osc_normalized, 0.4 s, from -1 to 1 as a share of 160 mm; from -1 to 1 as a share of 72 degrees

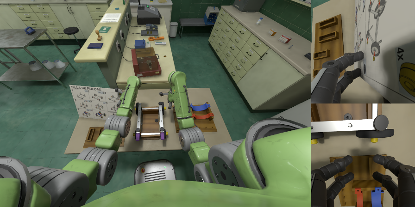R 501 -182 181, 1 -1 -100, 99 -13 1, 37, tips 18 -26 146, 18 26 147, -18 26 147, -18 -26 147. L 578 201 128, -11 57 -81, 92 -25 -30, 0, tips 19 8 146, 18 -6 146, -18 -9 147, -18 5 146. Base. Head -8 56. Camera 105 -10 817, 55 -8 -83, -14 -99 0

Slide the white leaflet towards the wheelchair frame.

[0.000, 0.000, 0.000, 0.000, 0.000, 0.000, 0.42, 0.000, 0.000, 0.000, 0.000, 0.000, 0.000, 0.000, 0.000, 0.000, 0.000, 0.000, 0.000, -0.011, -0.074, -0.002, 0.004, 0.003, 0.007, 1.00, 0.000, 0.000, 0.000, 0.000, 0.010, -0.004, 0.000, 0.000, 0.000, 0.000, -0.007, -0.006, 0.000, 0.000, 0.000, 0.000, 0.000]
